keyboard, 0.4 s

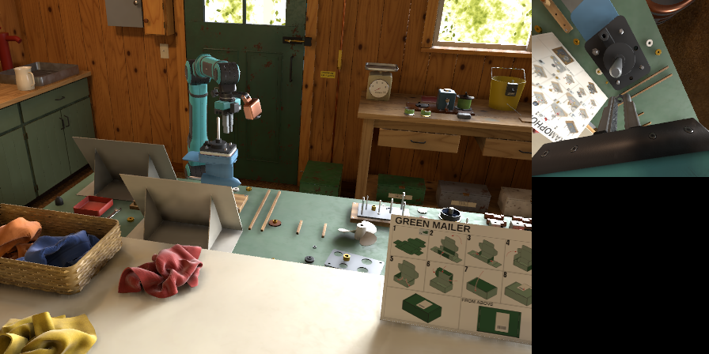R -140 610 1800, 0 100 -3, 56 2 83, 12. Base. Camera 967, 1 41 91, 100 -2 0

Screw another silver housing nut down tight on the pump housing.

> d13 r5 w14 k1 q16 j1 x5
